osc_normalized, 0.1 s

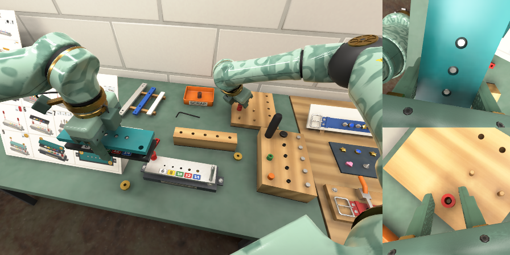R 563 -417 60, 16 -55 -82, -96 -30 1, 35. L 445 53 172, 0 0 -100, 84 -54 0, 58. Base. Head -22 49. Camera 135 -30 524, 61 -25 -75, -38 -93 0

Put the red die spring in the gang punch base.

[0.001, 0.001, -0.037, 0.000, 0.000, 0.000, 0.35, 0.000, 0.000, 0.000, 0.000, 0.000, 0.000, 0.13, 0.000, 0.000, 0.000, 0.000, 0.000]
